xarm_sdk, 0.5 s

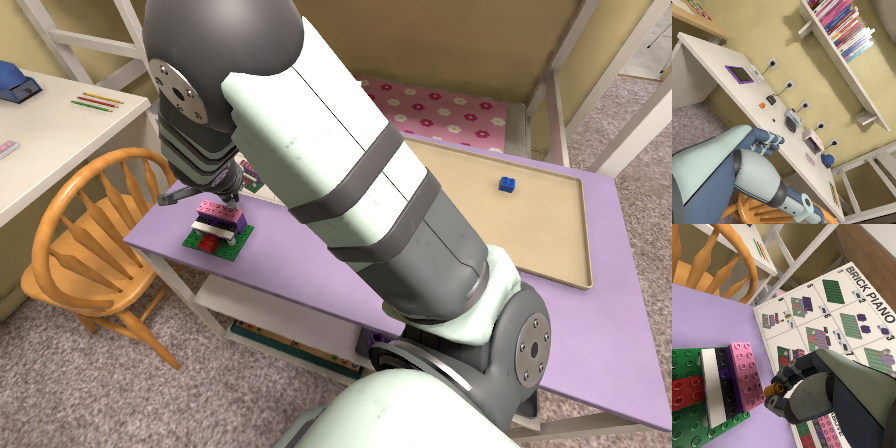R 551 -225 96, 0 1 -100, 81 -59 0, 8, tips 13 27 104, 20 50 105, 6 44 105, -9 35 48. L 501 261 257, 78 -62 9, -61 -73 31, 81, tips 13 10 103, 18 -89 104, 3 -89 105, -11 -90 102. Base. Head -47 53. Camera 104 -53 589, 40 -44 -80, -74 -68 0
right.set_servo_cartesian([551.3, -225.3, 96.0, -179.9, -0.5, 54.0])
right.set_gripper_position(83)
right.move_thumb(12.8, 26.6, 104.1)
right.move_index(19.7, 49.7, 105.2)
right.move_middle(5.5, 44.4, 104.7)
right.move_ring(-8.8, 35.2, 48.0)
left.set_servo_cartesian([500.8, 261.1, 256.7, 74.5, -71.1, 66.3])
left.set_gripper_position(850)
left.move_thumb(12.6, 10.3, 103.3)
left.move_index(17.8, -89.0, 104.3)
left.move_middle(3.3, -89.5, 105.3)
left.move_ring(-10.6, -90.1, 102.1)
base.move(0.0, 0.0, 0.0)
head.move(-47.4, 53.2)

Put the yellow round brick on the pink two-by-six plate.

right.set_servo_cartesian([548.4, -229.4, 81.8, -181.1, -2.7, 54.0])
right.set_gripper_position(0)
right.move_thumb(13.6, 32.9, 102.2)
right.move_index(19.0, 45.6, 104.2)
right.move_middle(5.4, 43.3, 103.9)
right.move_ring(-8.8, 35.2, 47.9)
left.set_servo_cartesian([500.8, 261.1, 256.7, 74.4, -71.1, 66.4])
head.move(-47.3, 53.2)
